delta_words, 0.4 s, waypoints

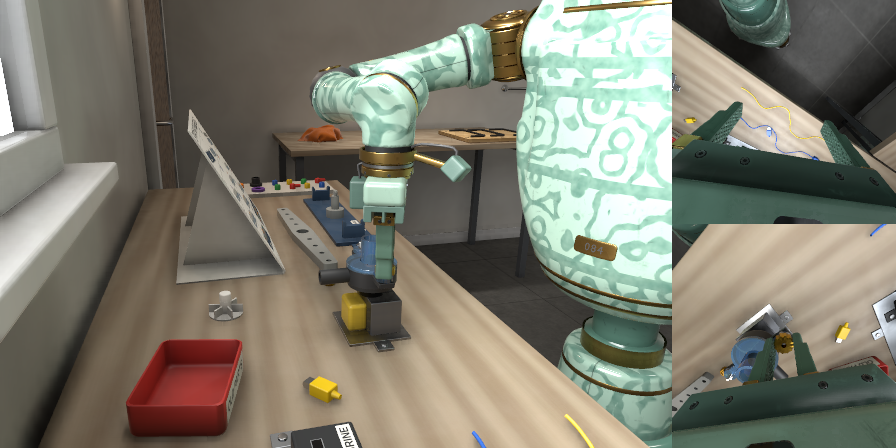R 65 247 614, 1 100 0, -16 0 -99, 25. L 379 80 375, 1 100 1, 60 0 -80, 110. Base. Camera 366, 0 30 95, 100 0 0

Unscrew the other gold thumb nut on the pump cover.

R up 1 ccw 31 close 25 L right 0 B500500500
